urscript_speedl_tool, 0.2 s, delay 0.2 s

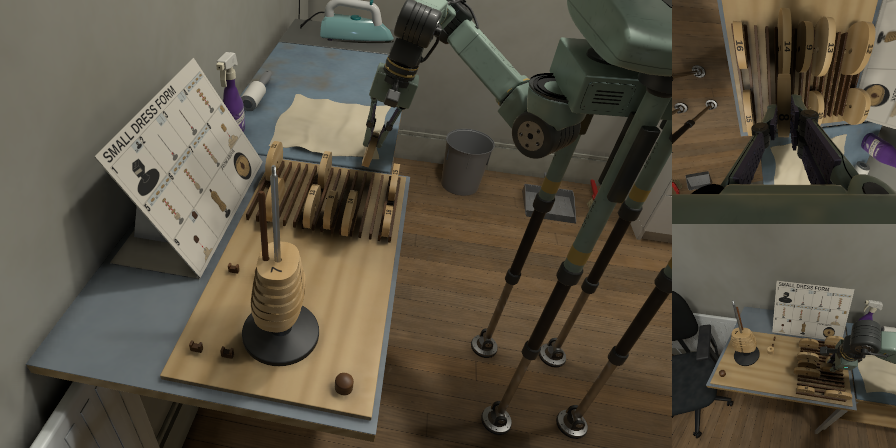R 107 565 941, -22 97 0, -96 -22 18, 14. Base. Camera 756, 3 65 76, 100 -4 0

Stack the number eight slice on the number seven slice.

speedl(in_tool([0.180, 0.072, -0.078, -0.67, 0.06, -0.05]), a=5)
rq_move(255)
set_base([0.000, 0.000, 0.00])
